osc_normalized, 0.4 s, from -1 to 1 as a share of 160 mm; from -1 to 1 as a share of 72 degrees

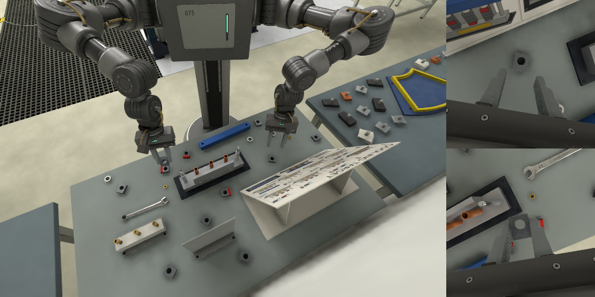R 622 -159 143, 23 4 -97, 17 -99 0, 27. L 532 254 75, 34 -7 -94, -19 -98 0, 42. Base. Camera 961 40 741, -53 1 -85, 3 100 -1

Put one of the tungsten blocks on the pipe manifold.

[0.091, 0.509, -0.014, -0.011, 0.037, 0.158, 1.00, 0.000, 0.000, 0.000, 0.000, 0.000, 0.000, 0.23, 0.000, 0.000, 0.000]
